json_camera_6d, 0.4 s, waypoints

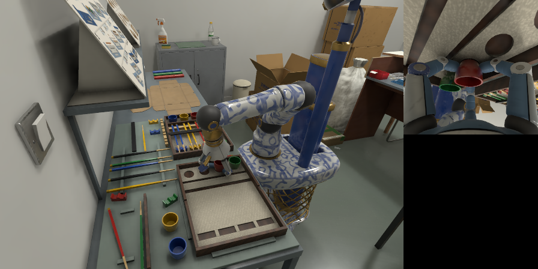R 69 116 818, 19 65 74, -49 -58 64, 37, tips 0 -31 133, 23 12 132, -21 11 131. Base. Camera 569, 0 -84 -54
{"arm": {"position": [0.069, 0.116, 0.818], "rotation": [-0.849, 0.486, -0.208, -0.493, -0.585, 0.644], "gripper": 0.037, "thumb": [0.000, -0.031, 0.133], "index": [0.023, 0.012, 0.132], "middle": [-0.021, 0.011, 0.131]}, "base": [0.000, 0.000, 0.000]}

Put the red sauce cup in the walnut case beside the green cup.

{"arm": {"position": [0.069, 0.116, 0.817], "rotation": [-0.849, 0.486, -0.209, -0.493, -0.585, 0.644], "gripper": 0.040, "thumb": [0.000, -0.032, 0.135], "index": [0.024, 0.012, 0.131], "middle": [-0.022, 0.012, 0.132]}, "base": [0.000, -0.001, 0.000]}
